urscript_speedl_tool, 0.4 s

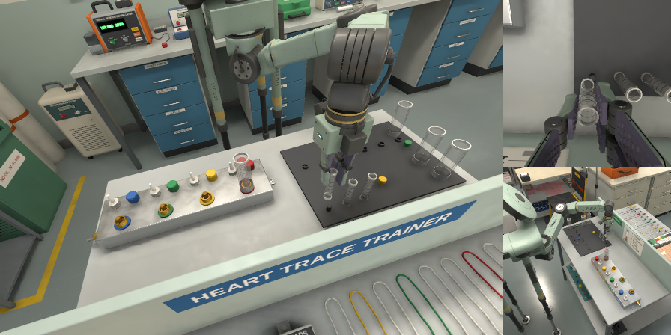R 131 379 329, -1 100 0, 96 1 28, 17. Base. Camera 521, -8 71 70, 99 11 0

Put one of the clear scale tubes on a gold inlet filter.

speedl(in_tool([0.046, -0.191, -0.039, 0.00, 0.00, 0.00]), a=5)
rq_move(228)
set_base([0.000, 0.000, 0.000])
